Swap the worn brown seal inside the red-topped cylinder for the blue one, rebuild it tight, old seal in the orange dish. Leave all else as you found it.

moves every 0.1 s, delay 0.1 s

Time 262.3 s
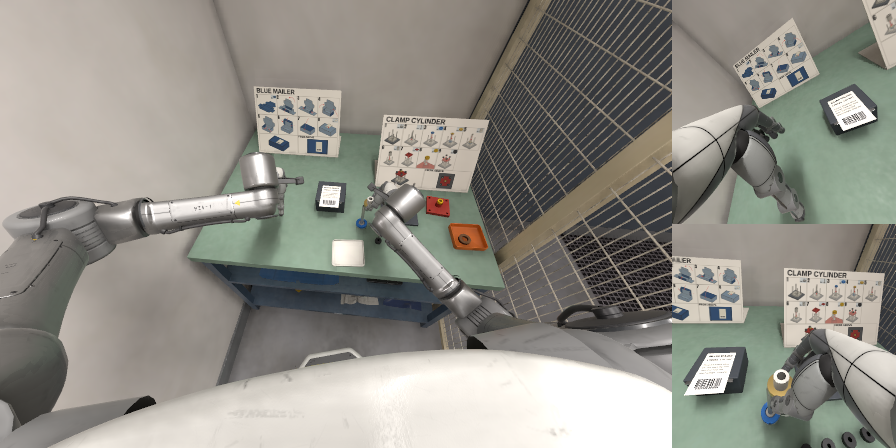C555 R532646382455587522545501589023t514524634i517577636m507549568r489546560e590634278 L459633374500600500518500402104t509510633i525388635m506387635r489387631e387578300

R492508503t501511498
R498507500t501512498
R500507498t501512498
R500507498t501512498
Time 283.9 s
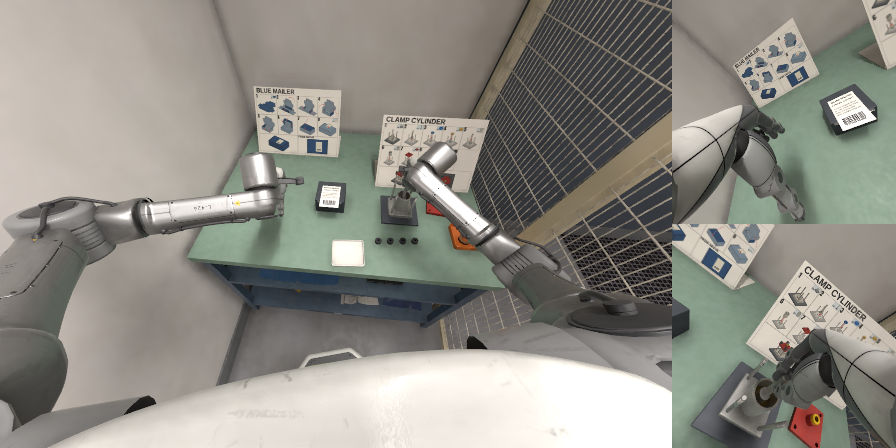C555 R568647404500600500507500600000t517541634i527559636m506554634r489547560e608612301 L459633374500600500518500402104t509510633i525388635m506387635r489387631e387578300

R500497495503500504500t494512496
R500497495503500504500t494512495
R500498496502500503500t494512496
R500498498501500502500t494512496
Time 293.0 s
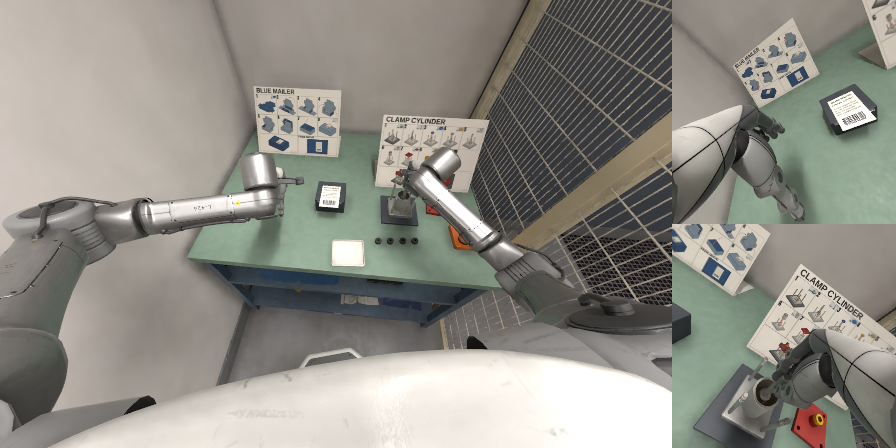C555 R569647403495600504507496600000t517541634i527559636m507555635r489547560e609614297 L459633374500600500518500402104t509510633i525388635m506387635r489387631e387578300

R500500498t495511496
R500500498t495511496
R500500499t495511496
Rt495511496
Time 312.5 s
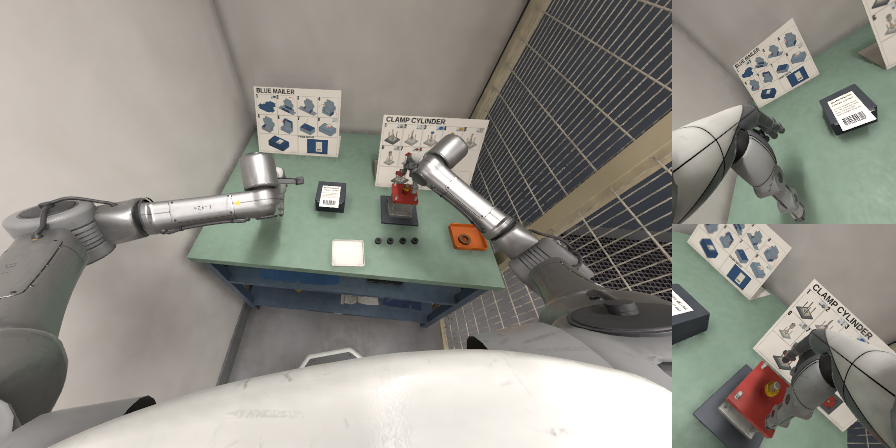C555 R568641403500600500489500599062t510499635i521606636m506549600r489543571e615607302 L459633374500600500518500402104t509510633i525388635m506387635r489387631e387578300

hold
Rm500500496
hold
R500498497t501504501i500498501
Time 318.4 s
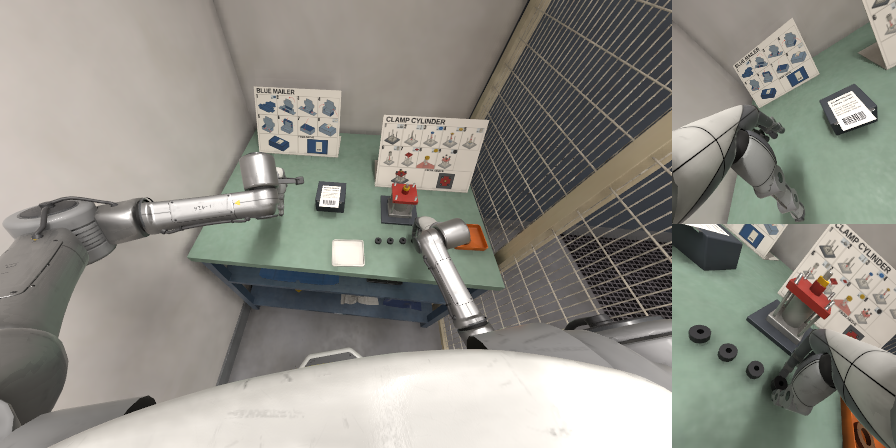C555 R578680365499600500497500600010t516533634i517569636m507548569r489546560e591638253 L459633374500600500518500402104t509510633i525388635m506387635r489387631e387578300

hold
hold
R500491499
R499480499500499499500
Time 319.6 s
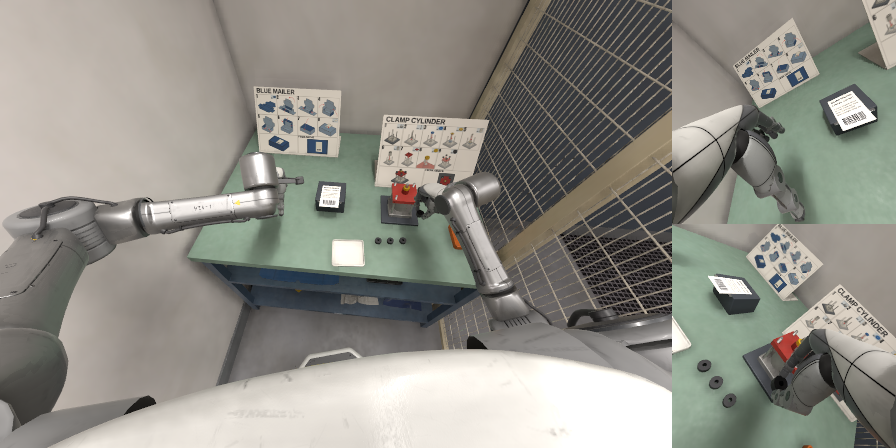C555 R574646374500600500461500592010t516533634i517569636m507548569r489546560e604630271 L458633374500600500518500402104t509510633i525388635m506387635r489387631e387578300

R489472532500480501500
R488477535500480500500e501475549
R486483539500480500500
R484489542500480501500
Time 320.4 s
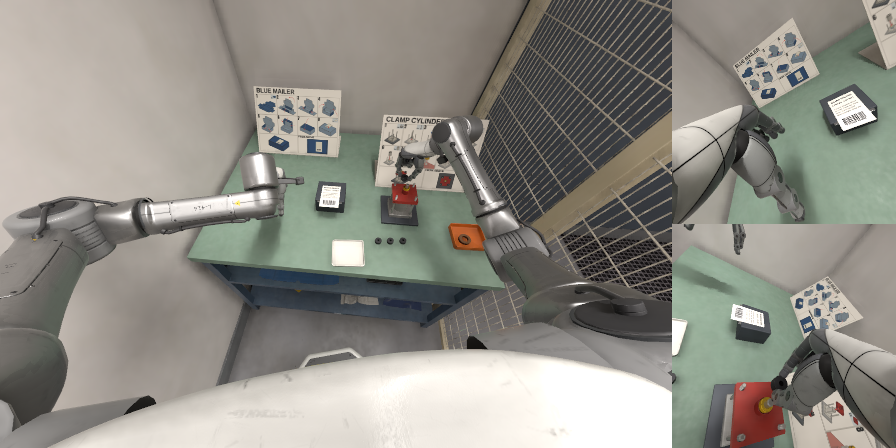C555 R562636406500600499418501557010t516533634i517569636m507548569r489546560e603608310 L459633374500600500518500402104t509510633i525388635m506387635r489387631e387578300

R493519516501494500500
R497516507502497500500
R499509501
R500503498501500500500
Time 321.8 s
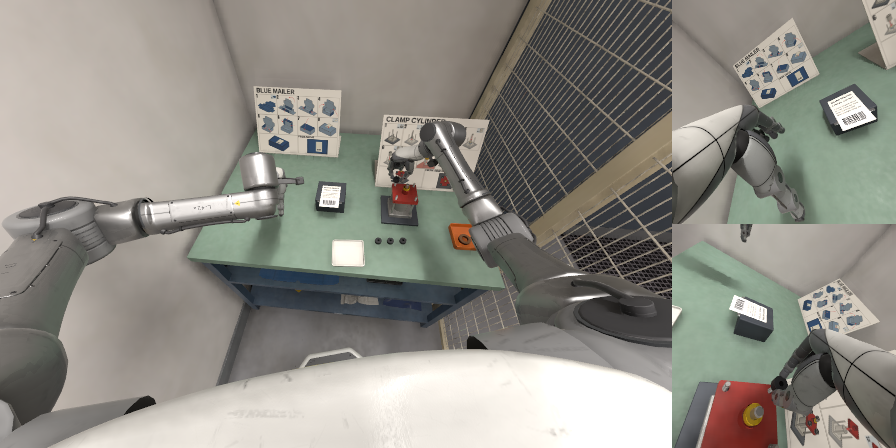C555 R559647413500600500414500550010t516533634i516569635m507549568r489547560e596605317 L459633374500600500518500402104t509510633i525388635m506387635r489387631e387578300

R499508498500502500500
R500503499500511500500
R499500499501524500500
R499499499501539499500e485527480
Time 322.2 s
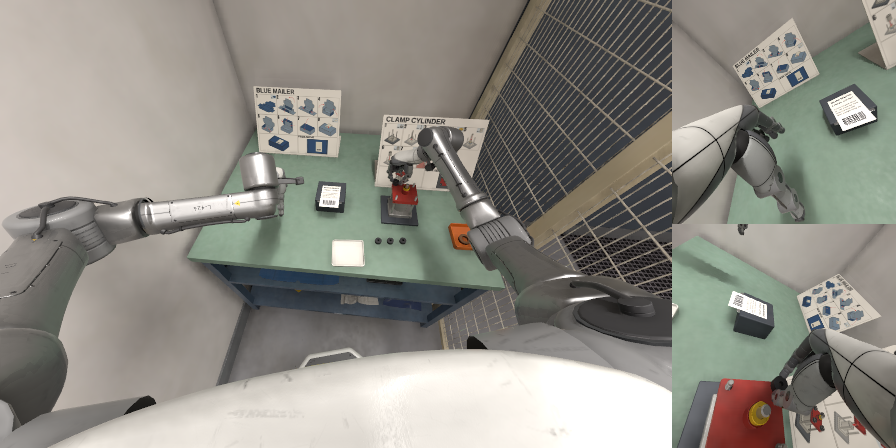C555 R559650413500600499417500556010t516532634i516568635m507549568r489547560e595607315 L459633374500600500518500402104t509510633i525388635m506387635r489387631e387578300

R499499499500550500500
R499499500501556500500
R498498500501557499500
R498498499501557499500
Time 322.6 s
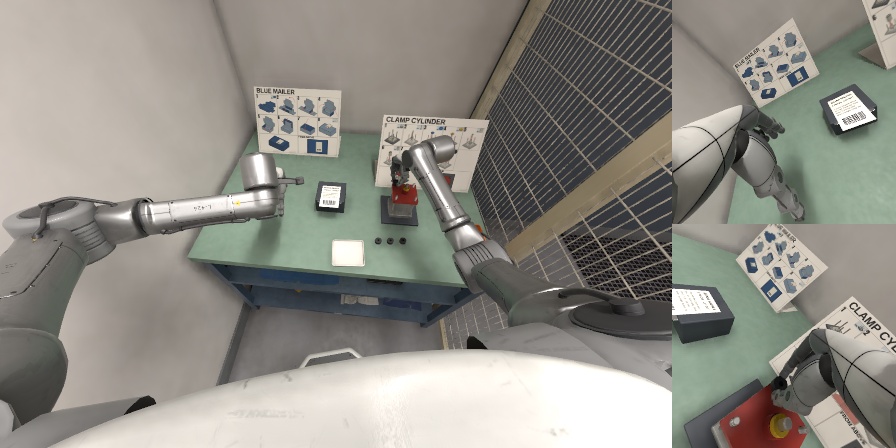C555 R560650413499600499470501595010t515532634i516568635m507549568r489547560e586619306 L459633374500600500518500402104t509510633i525388635m506387635r489387631e387578300

R498499500500557499500
R498499500500557498500e457492518
R498499499500555498500t502513496i502488496e473482526
R499498499500546498500t501505499i501496499
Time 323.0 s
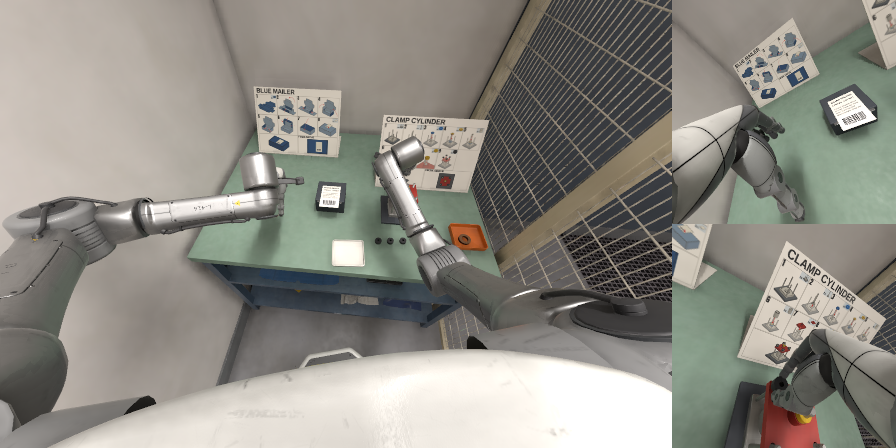C555 R560650413498600500559501581010t515532634i516568635m507549568r489547560e565620310 L459633374500600500518500402104t509510633i525388635m506387635r489387631e388578300

R499498500500531498500t500499500i500501500e480483521
R499498500500506498500
R500498499500483499500
R501499498499463500500t500499500i500501500
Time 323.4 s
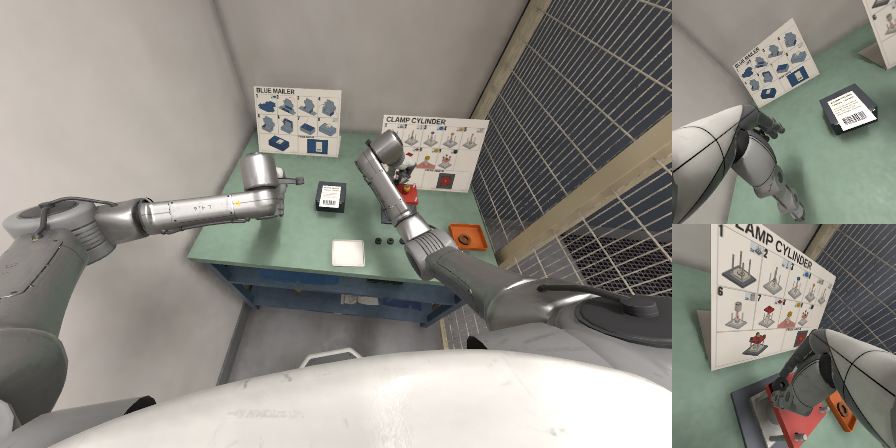C555 R560650413500600500582500557013t515530634i516570635m507549568r489547560e562617313 L459634373500600500518500402104t509510633i525388635m506387635r489387631e388578299

R501499498499450500500t500497500i500502500
R501499498500443500500t499496500i500503500e551504484
R501499498500442501500m500499502r500499502
R501499498500443502500t500499500m500499506r500498505
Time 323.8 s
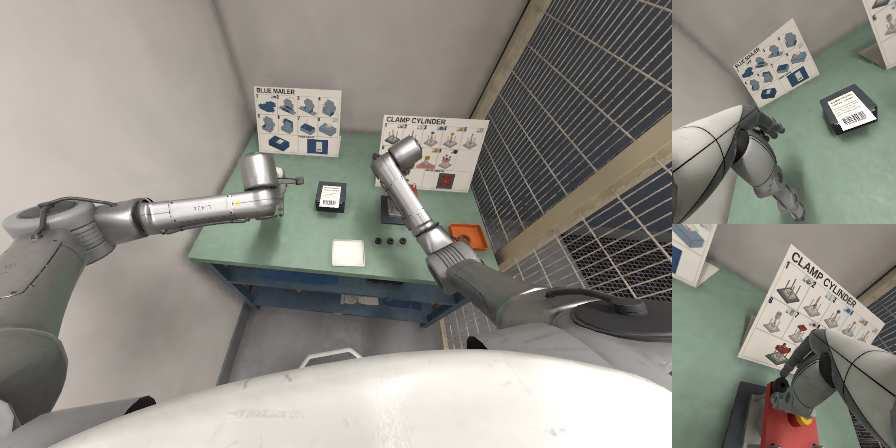C555 R559650413501600499530500596017t515528634i516572635m507549568r489547560e577621307 L459633374500600500518500402104t509510633i525388635m506387635r489387631e387578300

R501499498500442502500t501503500i500498500m500498512r500497511
R501498499500443502500t501506500i500495500
R501497499500445502500i500495500
R501496499500454502500t500501500i500497500
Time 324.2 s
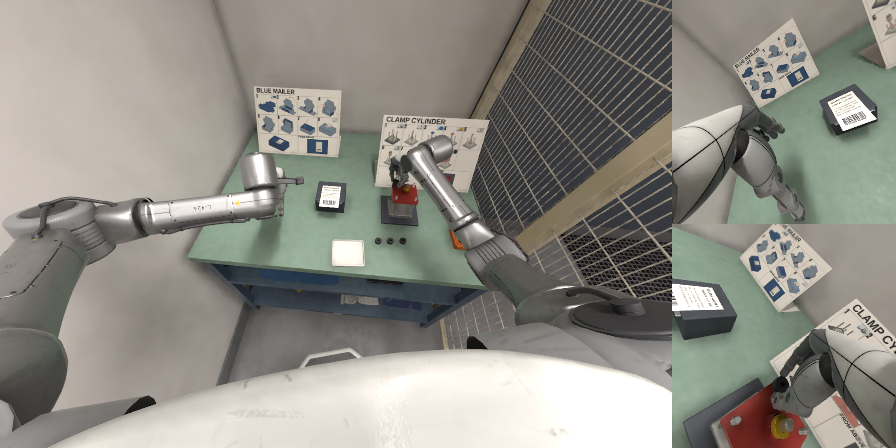C555 R559650413502600500449501586013t515529634i516571636m507546579r489543570e597613309 L459633374500600500518500402104t509510633i525388635m506387635r489387631e387578300

R500496499500468502500t500505499i500496499m500501500r500500499
R500497499500493502500t501511497i502489497m500500497r500500497
R499498499499518501500t502517495i503484495m500500496r500500497
R499498498500538501500t501517495r500500497e491524482
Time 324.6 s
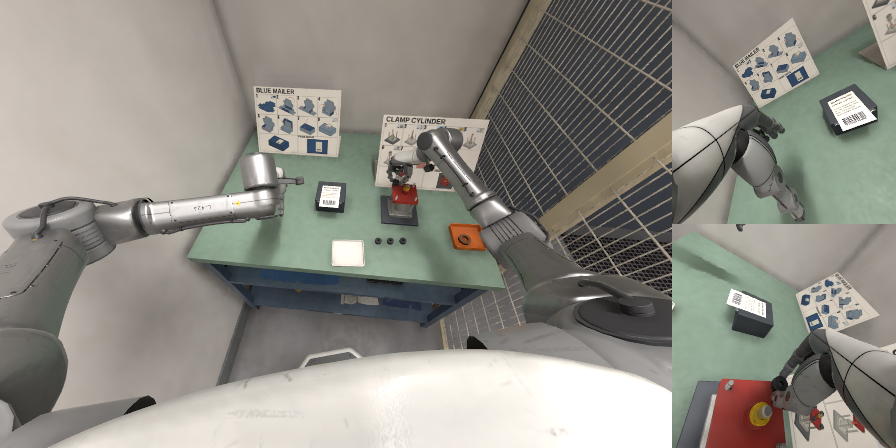C555 R560650413501600500417500556011t515531634i517569635m507547579r489543570e601603315 L459634373500600500518500402104t509510633i525388635m506387635r489387631e387578299

R499498498500550500500t502518495i502484495m500500497r500500497
R498498498501556500500t502517495m500500497r500500497
R498498499501557499500t502517495i502483494m500500497r500500497
R498497499501558499500t501517495m500500497r500501497
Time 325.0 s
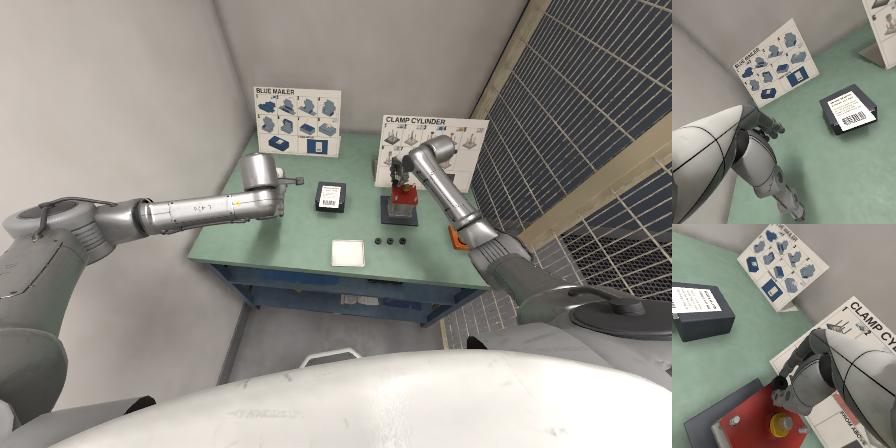C555 R560650413499600499469501595009t516532634i517568635m507547574r489543566e595615307 L458634373500600500518500402104t509510633i525388635m506387635r489387631e387578300

R498497499500558499500t501517495m500500497r500501497
R498498500500558498500t501517495m500500497r500501497
R498498500500556498500t501513496i501488496r500501499
R498497499500546498500t500505499i500496499m500500501r500500501
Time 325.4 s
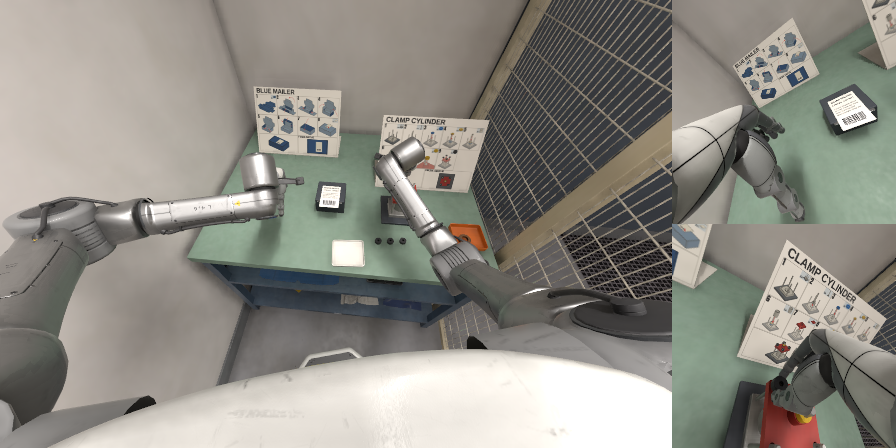C555 R560651413498600499550502586009t515532634i517567635m507547571r489545562e573621308 L459634374500600500518500402104t509510633i525388635m506387635r489387631e387578300

R498497499500531498500t500501500i500501500m500500502
R499497499500506498500t500499500i501501500
R500498499500483498500
R501498498500463499500t500499500i501500500e533511486
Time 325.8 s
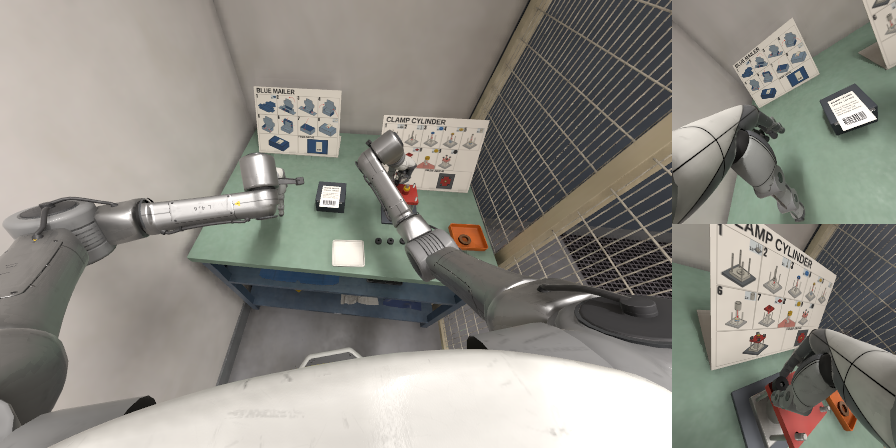C555 R560650413499600500582501557012t515531634i517570635m507547572r489545563e562617313 L459634373500600500518500402104t509510633i525388635m506387635r489387631e388578299

R501499498500449500500t500497500i500502500
R501500498500443500500t500497500i500503500
R500499499500442501500m500500501r500499502
R500499499499443501500i499502500m500500505r500499505
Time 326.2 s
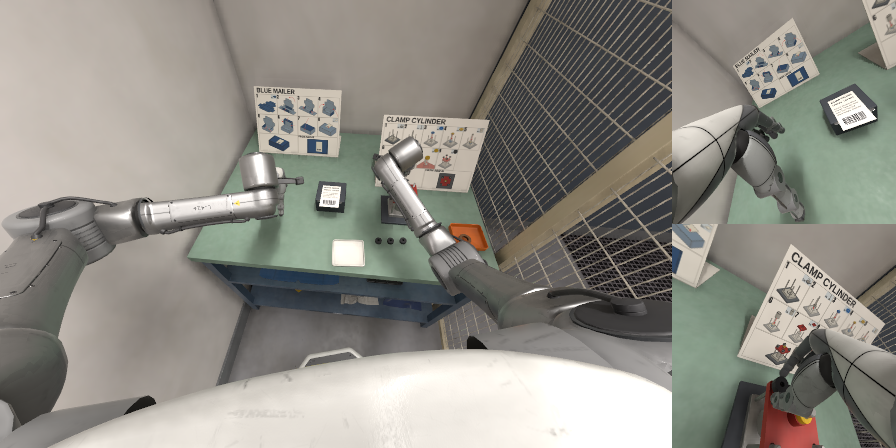C555 R559650413501600500519500598016t515528634i517573635m507547572r489545563e583620306 L459633374500600500518500402104t509510633i525388635m506387635r489387631e387578300

R501498499499443502500t501503500i499499500m499500508r500499508
R501498499500443502500t501506500i499496500
R501497499500445502500i500495500
R501497499500455502500t500499500i500495500
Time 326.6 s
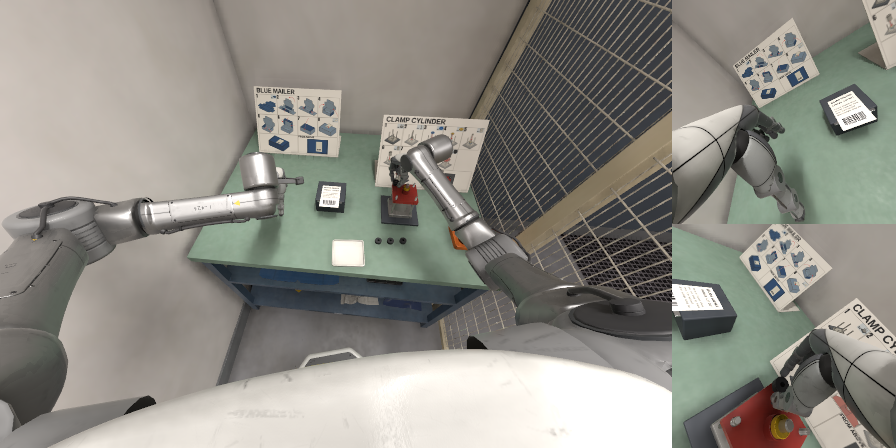C555 R559650413502600499449502586014t515530634i516572636m507547579r489543571e598612309 L459633374500600500518500402104t509510633i525388635m506387635r489387631e387578300

R500496500500469503500t500504499i500496499
R499497499500493502500t501511497i501491497m500500497r500501497
R499497498500517501500t501518495i502485495r500500497
R499497498500538500500t501515496i502488496m500500496r500500497
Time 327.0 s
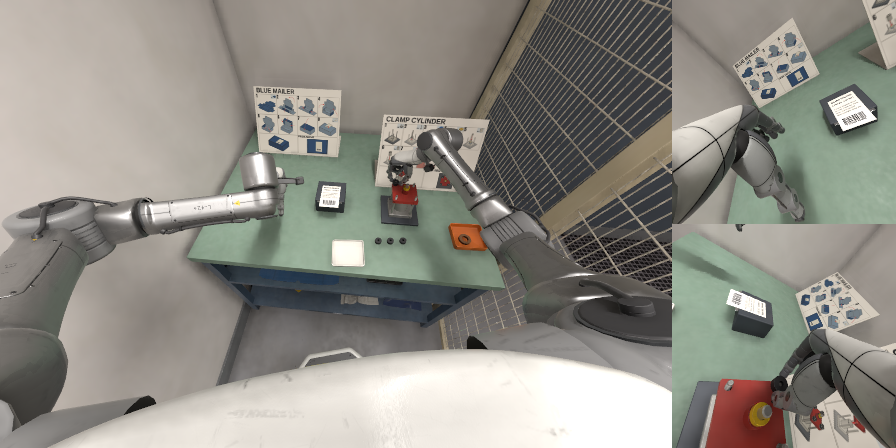C555 R559650413500600500417500556011t515531634i517568635m507547579r489544570e602603315 L459633373500600500518500402104t509510633i525388635m506387635r489387631e387577299

R499498498500551500500t501516496i502487496m500500497r500500497
R499497499501556500500t501516495i502486495m500500497r500500497e466533484
R498497499501557500500t501516495i502485495m500500497r500500497
R498498499501558499500t501515495m500500497r500501497
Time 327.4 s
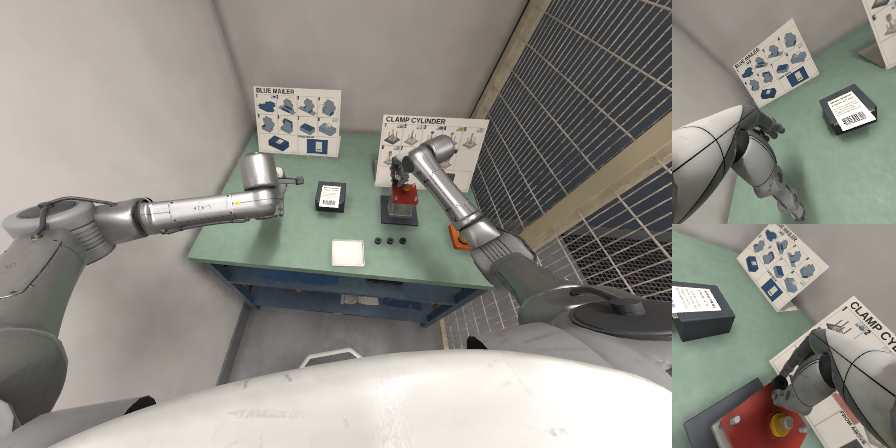C555 R560650413500600499469501595009t516532634i517569635m507547575r489544566e596615307 L458633373500600500518500402104t509510633i525388635m506387635r489387631e387577300

R498497500501558499500t501515495m500500497r500501497
R498497500500557498500t501516495m500500497r500501497
R498497500500555498500t501512497i502489497e447489525
R498497499500546498500t500504499i500497499m500500501r500500501
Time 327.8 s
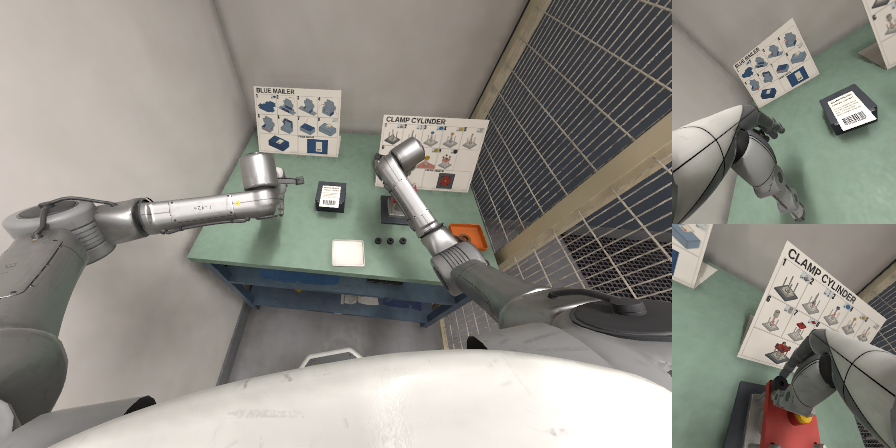C555 R560650413498600499550501587010t515532634i517568635m507547571r489545562e574621308 L459633374500600500518500402104t509510633i525388635m506387635r489387631e387578300

R498497499500534498500t500501500i500501500m500500502
R499497499500519498500t500500499i500501500
R499497499t500499500
Ri500500499
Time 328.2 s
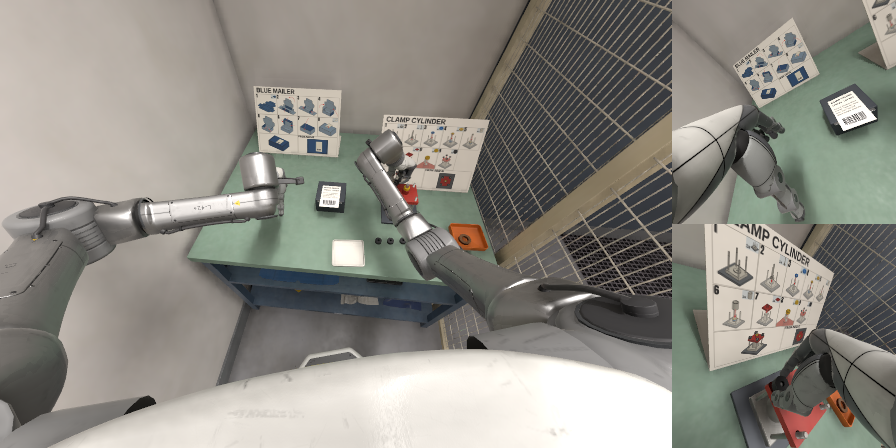C555 R560650413499600500586500551012t515531634i516571635m507547572r489545563e561616315 L459633373500600500518500402104t509510633i525388635m506387635r489387631e388578300

Rt500498500i500502500
Ri500502500
hold
R501500499t500499500m500500502r500499504
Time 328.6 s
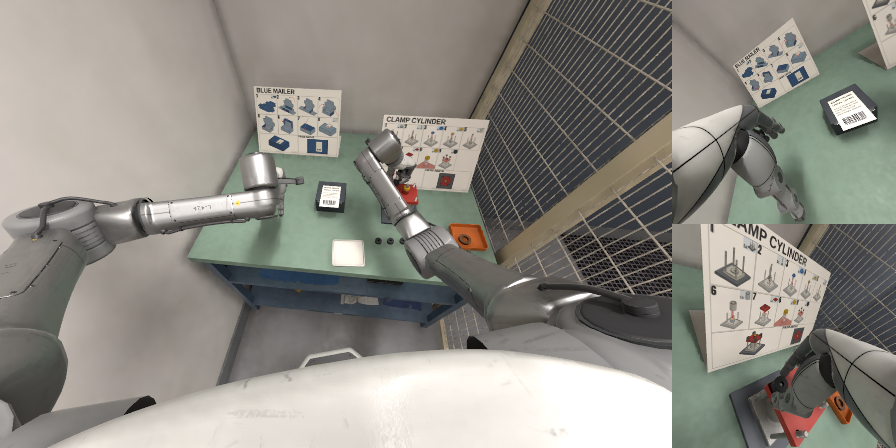C555 R560650413500600500586500551015t515529634i517573635m507547572r489545563e561616315 L459633373500600500518500402104t509510633i525388635m506387635r489387631e387578300

Rt500499500i500501500m500498504r500499506
Rm500498504r500499506
Rm500499504
Rr500500502
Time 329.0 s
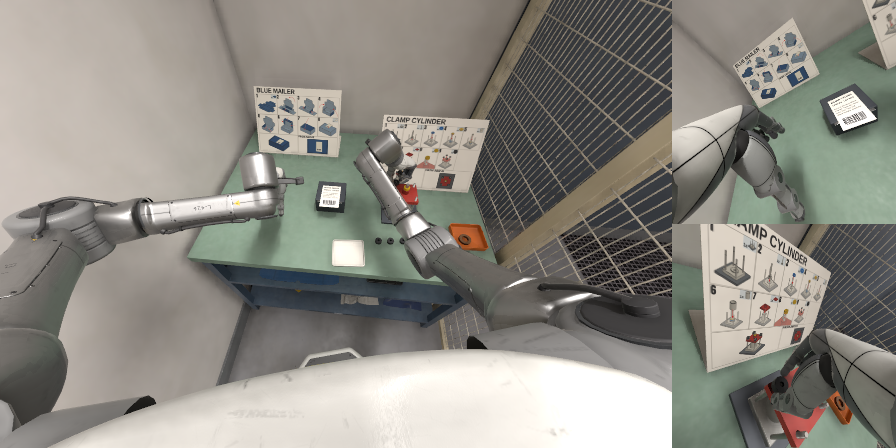C555 R560650413500600500586500551015t515528634i517574635m507545576r489543569e561616315 L459633373500600500518500402104t509510633i525388635m506387635r489387631e388578300

Rm500501502
R500499499500494500500m500501502r500500501
R500499499500483500500
R501499499500468500500m500501502
R501499499500454501500e541510482
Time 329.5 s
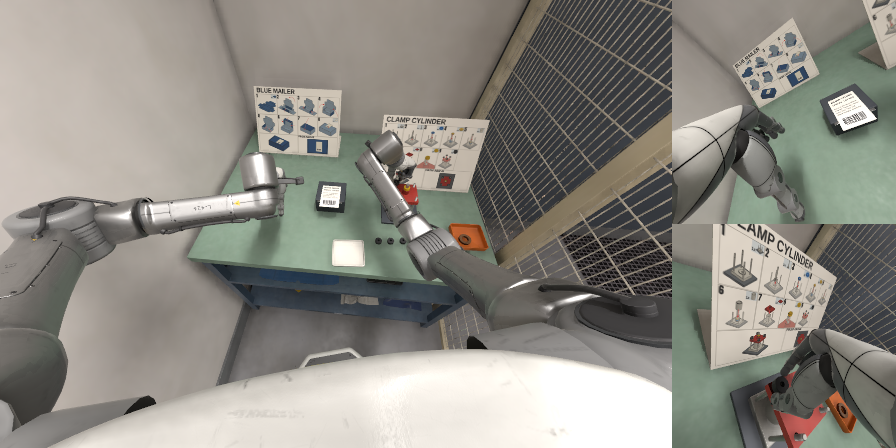C555 R560650413501600500580500560016t515528634i517574635m507546579r489543571e563617313 L459633373500600500518500402104t509510633i525388635m506387635r489387631e388578300

R501499498500446501500
R501498498500443501500
R500498498500443501500
R500498499500443502500
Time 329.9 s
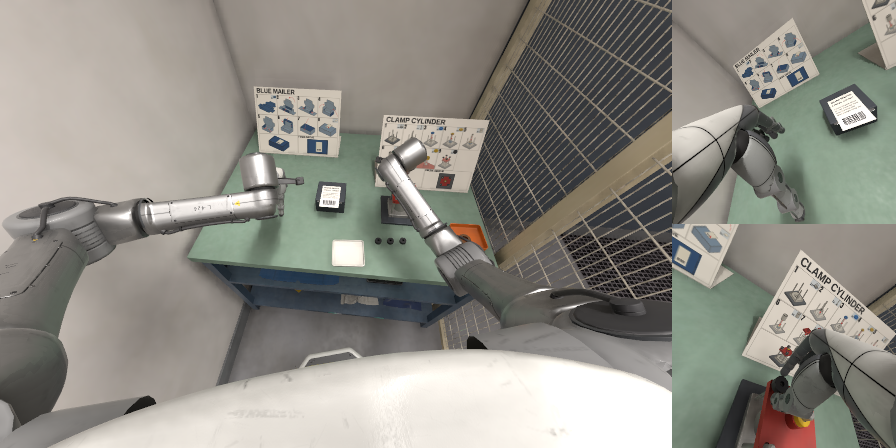C555 R560650413501600499519501598016t515528634i517574635m507547580r489543571e582620307 L459633374500600500517500402104t509510633i525388635m506387635r489387631e387578300

R500499499500443502500t500502500i499498500
R501498499500443502500t501504500i500496500
R501497499500449502500i500496500
R501496500500461503500t500503500i500496500
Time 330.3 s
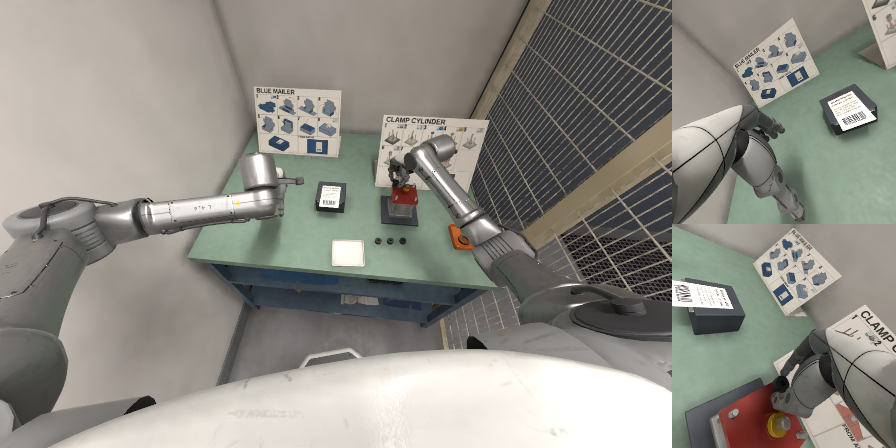C555 R560651413502600500433502574013t515530634i516572635m507547580r489543571e602606313 L459634374500600500518500402104t509510633i525388635m506387635r489387631e387578300

R500496499t500498500i500496500
R499496499500506501500t500502499i500497499
R499497498500528500500t500509498i501492498m500500497r500500498
R499499498500545500500t501513497i502489496r500500497
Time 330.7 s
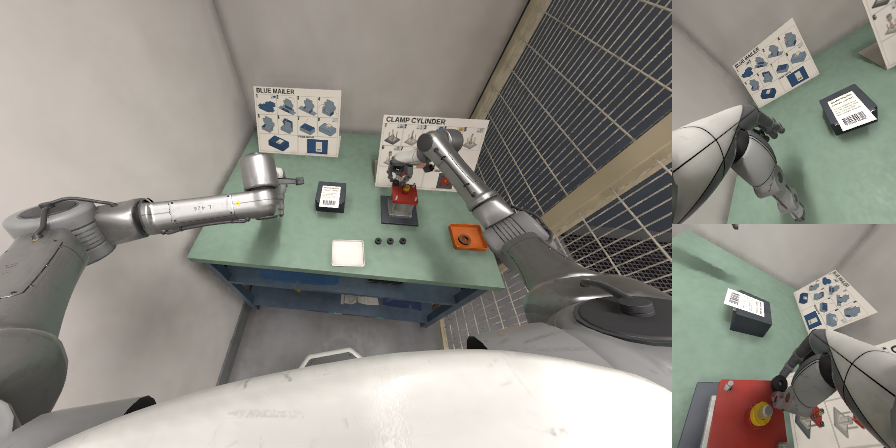C555 R560650413501600500420500560012t515530634i516569635m507547580r489543571e603603315 L459634373500600500518500402104t509510633i525388635m506387635r489387631e387578299

R499499498500554500500t501513497i502487496m500500496r500500497e474534481
R498498499501557500500t501513496i502486495m500500497r500500497
R498498499501558499500t501514496i502485495m500500497r500500497
R498498499501558499500t501515496i502484495m500500497r500500497
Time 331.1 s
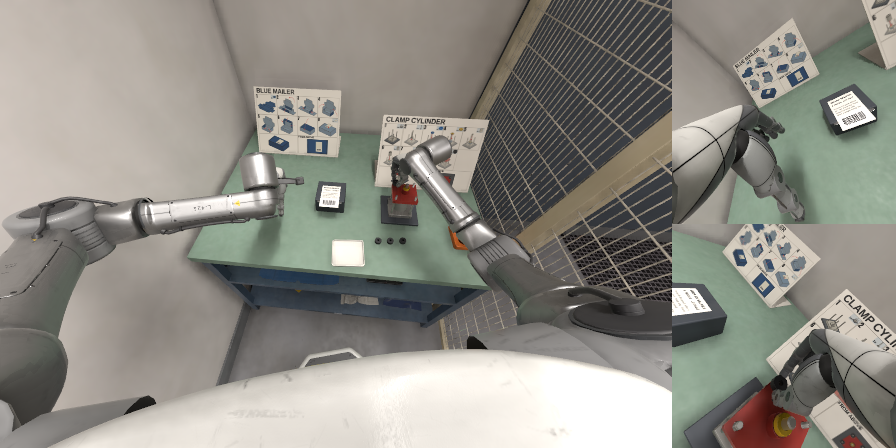C555 R560650413499600499479501598009t516532634i517569635m507547576r489543567e594616307 L458633374500600500518500402104t509510633i525388635m506387635r489387631e387578300

R498498500501558499500t501515496i502485496m500500497r500501497
R498498500501557498500t501516496m500500497r500501497
R498498500500551498500t500509498i501493498m500500499r500500499
R498498500500540498500t500501500i500501500m500500502r500499502
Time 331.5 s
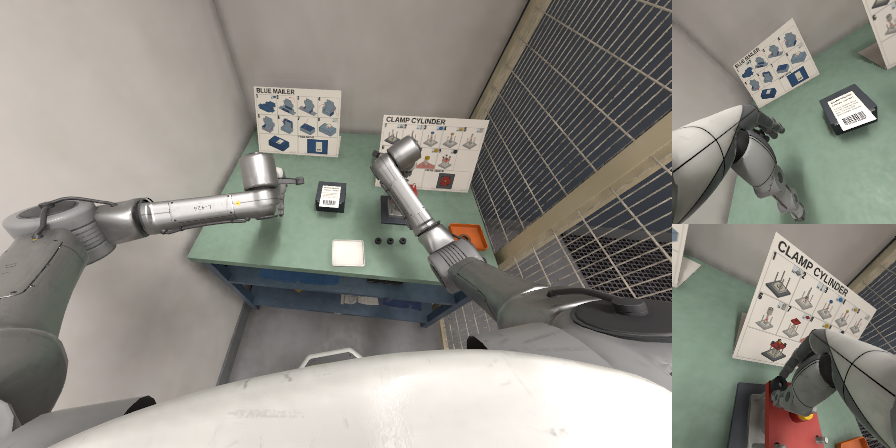C555 R560650413498600500559501581010t515531634i517567635m507547572r489544563e572620310 L459633374500600500518500402104t509510633i525388635m506387635r489387631e387578300

Rt500500499
R499498499500495498500i500501500e505498501
R500499498500472499500t500500499i500501499
R501499498500455500500t500499500
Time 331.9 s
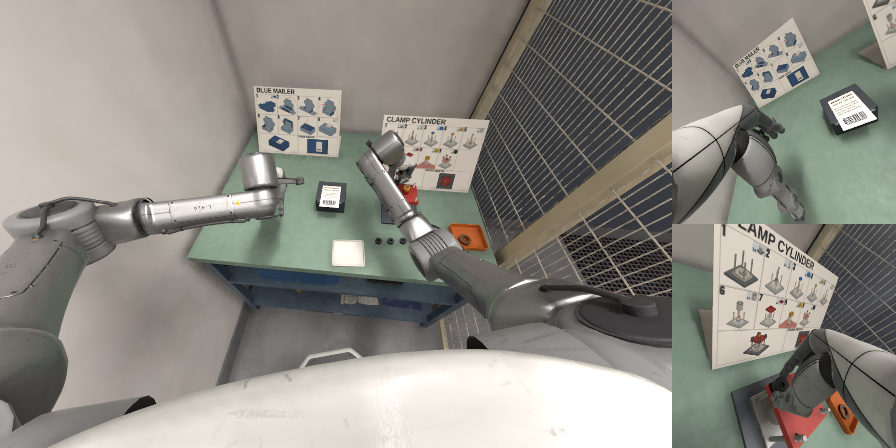C555 R560650413500600500580500560012t515530634i517570635m507547574r489543565e565617313 L459634373500600500518500402104t509510633i525388635m506387635r489387631e388578299

R501499498500446500500t500498500i500501499
R501499498500443500500i500501500e553497488
R500499499500442501500m500500501r500500501
R500499499500443502500i500501501m500500502r500500502
